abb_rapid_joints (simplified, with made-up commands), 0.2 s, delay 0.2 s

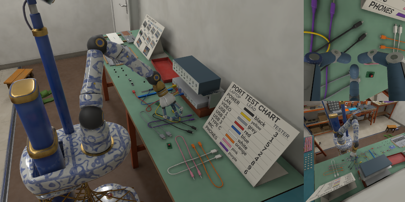R joints -72 41 -64 122 11 24 123, 502 28 875, 35 -43 -83, -44 -86 26, 16, tips 0 -16 132, 13 8 132, -14 8 133. Torso joints 473. Base. Camera 26 -916 1722, 27 77 -57, 94 -35 -3
MoveAbsJ [-72.1,41.3,-63.6,122.1,10.9,24.2,123.4], v10, fine, tool0;
g_MoveTo 15.6;
Set_thumb [0.0,-15.8,132.3];
Set_index [13.5,7.6,132.4];
Set_middle [-14.0,8.0,132.6];
Set_torso [473.5];
Set_base [0.0,0.0,0.0];

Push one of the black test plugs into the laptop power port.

MoveAbsJ [-68.1,43.4,-61.9,120.9,12.5,25.0,123.9], v80, fine, tool0;
g_MoveTo 15.7;
Set_thumb [0.0,-15.8,132.2];
Set_index [13.6,7.7,132.3];
Set_middle [-14.3,8.2,132.5];
Set_base [0.1,0.0,0.0];
